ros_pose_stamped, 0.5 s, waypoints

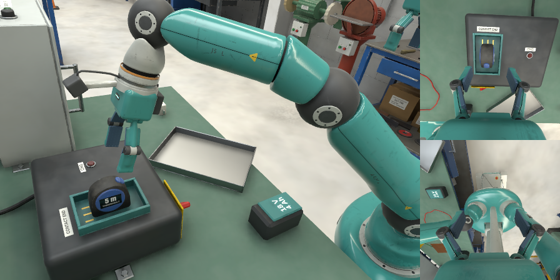R 303 17 382, 0 0 -100, 0 -100 0, 96. L 363 699 219, 0 29 -96, 100 0 0, 70. Camera -68 799 548, 69 -47 -56, -50 -86 10
right_pose: {position: {x: 0.3033, y: 0.0166, z: 0.3821}, orientation: {x: -1.000, y: 0.001, z: 0.001, w: 0.000}}
right_gripper: {position: 0.0960}
left_pose: {position: {x: 0.3633, y: 0.6986, z: 0.2188}, orientation: {x: -0.699, y: -0.700, z: -0.103, w: 0.103}}
left_gripper: {position: 0.0700}

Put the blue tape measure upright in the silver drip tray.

right_pose: {position: {x: 0.3031, y: 0.0164, z: 0.3821}, orientation: {x: -1.000, y: 0.001, z: 0.001, w: 0.000}}
left_pose: {position: {x: 0.3544, y: 0.7168, z: 0.1804}, orientation: {x: -0.698, y: -0.701, z: -0.105, w: 0.103}}
